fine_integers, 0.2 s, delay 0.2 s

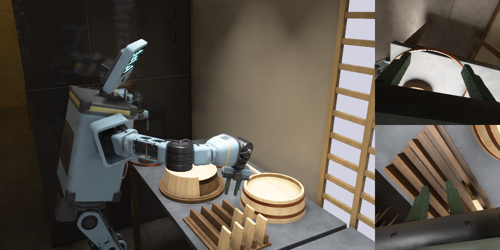R 434 -488 143, -16 8 -98, 90 -40 -18, 29. L 372 500 131, 0 -2 -100, 100 2 0, 88. Base. Camera -301 -1572 884, 42 85 -32, 89 -45 -1
43447,-48817,14336,-24997,-16291,1359,2863,37161,50007,13077,21941,22349,-228,8817,0,0,0

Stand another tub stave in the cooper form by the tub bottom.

41845,-57542,13961,-21433,-21029,1933,2952,37153,50011,13091,21940,22350,-223,8817,7,-2,0
